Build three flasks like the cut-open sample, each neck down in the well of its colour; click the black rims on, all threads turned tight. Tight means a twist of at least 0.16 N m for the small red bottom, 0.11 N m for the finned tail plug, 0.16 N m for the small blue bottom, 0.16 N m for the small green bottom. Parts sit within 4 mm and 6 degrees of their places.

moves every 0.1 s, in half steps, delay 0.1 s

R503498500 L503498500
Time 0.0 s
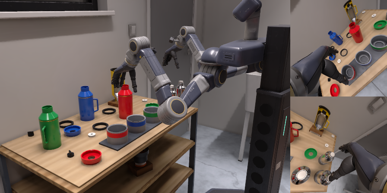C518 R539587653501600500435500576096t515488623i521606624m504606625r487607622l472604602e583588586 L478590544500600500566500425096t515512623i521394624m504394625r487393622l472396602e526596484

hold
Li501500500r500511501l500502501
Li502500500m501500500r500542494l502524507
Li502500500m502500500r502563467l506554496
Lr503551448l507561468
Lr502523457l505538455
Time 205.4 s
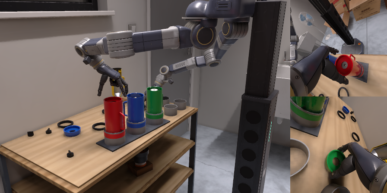C518 R509651646500600500412500452084t515496625i524597627m506593625r490540565l478540559e602574645 L462594535496600499400496498096t515512623i524394624m506394625r490460564l479461558e480532479

R503496500500498500500t502547498m500475496r500500497 L502466494492472521500r500500502
R503482500500492500500t502547497i499481502m500475496r500500497l501501498e493484507 L499464492492470521500
R501466498500486500500r500500497l500500498 L497466490493470520500
R501456498499476502500t503548496r500500497l500500498 L495468489494470518500
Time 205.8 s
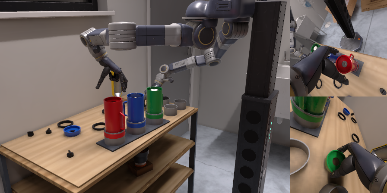C518 R509649646500600500414500450082t514496625i524595627m506591625r490540562l479540556e602573646 L461587533483598492404482480096t515513623i524394624m506394625r490460566l479461560e483525472

R502450497499468502500r500500497l500500498 L493472485496468519500
R501446496499466502500 L489476480497468518500
R500444493500464503500r500501498l500501498 L485482477497468518500
R503444490500464503500 L481490474498466516500
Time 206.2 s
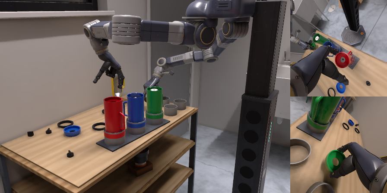C518 R509637645499600499429499429082t514497625i524595627m506591625r490540559l479540553e599569648 L458580529472594482417466456096t515513623i524394624m506394625r490460566l479461560e486519465

R502442487500466500500e472466515 L481498474500466514500
R500438483500466500500r500501499l500501499e471462514 L480506476500466514500
R501436478502464501500e470464511 L479510475501466513500
R501436474502464501500e473466508 L480514476504466512500
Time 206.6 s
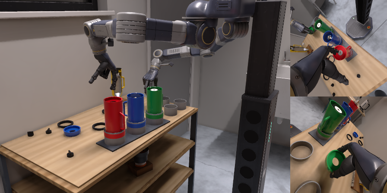C518 R509624642498600500451499413082t515497625i524595627m506591625r490541557l478541552e594562651 L452581523467590473436457436096t515513623i524394624m506394625r490460566l479461560e490518459

R502434467500466500500i498483502r499501499l500500499e471468506 L482518477504466512500
R500434458500466500500e469470502 L481520479502464511500
R502436452502464501500e470470501 L481520482505464511500
R503442443502464501500e468468500 L482520484505466511500
